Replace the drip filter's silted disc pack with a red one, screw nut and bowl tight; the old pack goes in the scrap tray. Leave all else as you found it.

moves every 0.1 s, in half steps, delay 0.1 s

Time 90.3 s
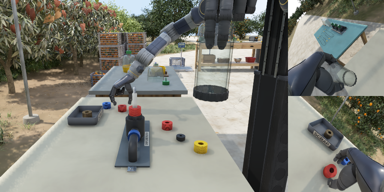C516 R474580512501600500400501495054t515512625i524581626m506581625r490540566l479539560e539502577 L529503348500600500526500597049t514486624i525422625m507421626r490457556l478459551e609460345

R502526499t500505500i500495500m500495500e500516492
R503516501i500495500m500495500e500510494
Rt500504500i500495500m500495500
Rt500505500i500495500m500495500
Rt500501500i500494500m500495500 Lt507450481m499526491
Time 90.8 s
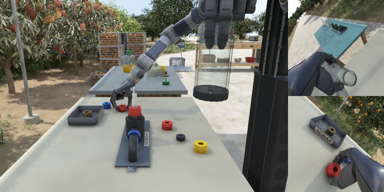C516 R474586512500600500400500495038t515519625i524572626m506572626r490540566l479539560e539505575 L529503348500600500526500597049t514486624i525422625m507421626r490457556l478459551e609460345

Rt500504499i500498499m500498499
R501490502t501512498i499497499m500496498r500500498l500500498
R501472502t502519496i499495499m500494498r500500497l501500497
R501452497t502519496i499492499m500492498r500500497
R504434492t501518496i499490498m500491497r500500497l501501497e486462509
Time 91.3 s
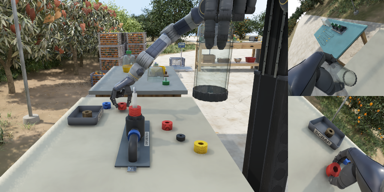C516 R474582512500600500400500495035t515521624i524571626m506571625r490540563l479539557e539503576 L529503348500600500526500597050t515486624i525422625m507422626r490457556l478459551e609460345

R506422479m500490497r500500497e480460504
R511422461r500500497l500500498e473468494
R516428445r500500497l500500498e462476480
R518434429e452484467
R520436423r500501497l500501498e446488456
